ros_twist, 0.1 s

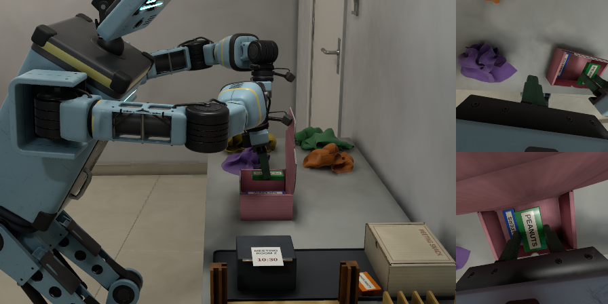R 533 30 105, 19 1 -98, 8 -100 1, 47. L 521 258 182, 2 -18 -98, 6 -98 18, 0. Base. Camera 553 -1576 662, -7 95 -30, 100 7 0

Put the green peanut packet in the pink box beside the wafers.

right_twist: {linear: {x: 0.001, y: 0.012, z: -0.186}, angular: {x: 0.00, y: 0.00, z: 0.00}}
right_gripper: {position: 0.044}
left_twist: {linear: {x: 0.000, y: 0.000, z: 0.000}, angular: {x: 0.00, y: 0.00, z: 0.00}}
left_gripper: {position: 0.000}
cmd_vel: {linear: {x: 0.000, y: 0.000}, angular: {z: 0.00}}
